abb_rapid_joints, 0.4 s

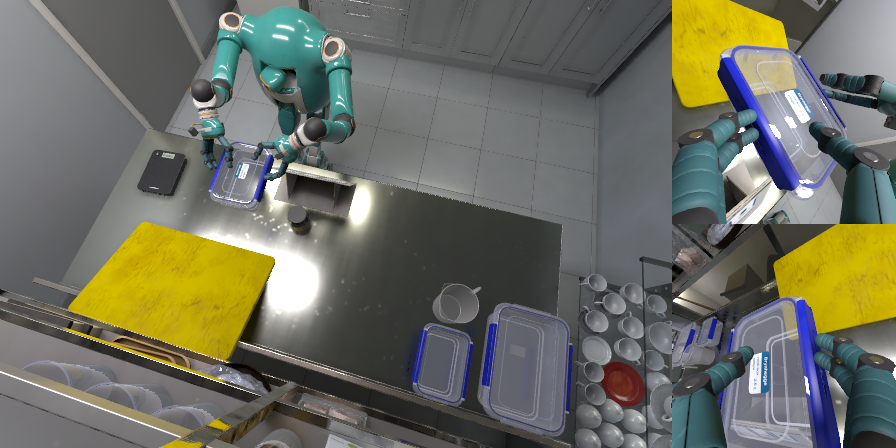R joints 96 4 1 62 18 -91 131, 674 49 1256, 69 37 -62, 6 -89 -46, 67, tips 0 -43 145, 12 42 147, -12 42 147. L joints 78 40 3 73 74 -94 105, 632 183 1245, 48 -70 -53, -45 -72 53, 57, tips 0 37 145, 12 -38 147, -12 -36 147. Torso joints 479. Base. Camera 1096 651 2246, -32 -15 -93, -33 94 -4
T_ROB_R: MoveAbsJ [96.2,3.9,1.2,62.2,18.1,-91.4,130.6], vmax, fine, tool0;
T_ROB_R: g_MoveTo 67.5;
T_ROB_R: Set_thumb [0.0,-42.7,145.2];
T_ROB_R: Set_index [11.5,42.0,146.7];
T_ROB_R: Set_middle [-11.5,41.7,146.8];
T_ROB_L: MoveAbsJ [77.9,39.6,2.6,73.0,74.0,-93.9,104.5], vmax, fine, tool0;
T_ROB_L: g_MoveTo 56.7;
T_ROB_L: Set_thumb [0.0,36.7,145.4];
T_ROB_L: Set_index [11.5,-37.9,146.9];
T_ROB_L: Set_middle [-11.5,-36.3,146.6];
Set_torso [479.2];
Set_base [0.0,0.0,0.0];

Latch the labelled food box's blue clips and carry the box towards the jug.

T_ROB_R: MoveAbsJ [96.1,3.3,1.4,62.4,18.4,-90.9,131.2], vmax, fine, tool0;
T_ROB_R: g_MoveTo 52.9;
T_ROB_R: Set_thumb [0.0,-42.6,145.2];
T_ROB_R: Set_index [11.5,42.4,146.7];
T_ROB_R: Set_middle [-11.5,15.4,143.3];
T_ROB_L: MoveAbsJ [78.0,38.8,2.6,72.7,74.8,-93.6,103.9], vmax, fine, tool0;
T_ROB_L: g_MoveTo 41.4;
T_ROB_L: Set_thumb [0.0,36.8,145.4];
T_ROB_L: Set_index [11.5,-15.9,142.9];
T_ROB_L: Set_middle [-11.5,-34.3,146.5];
Set_base [-0.5,67.6,-0.3];
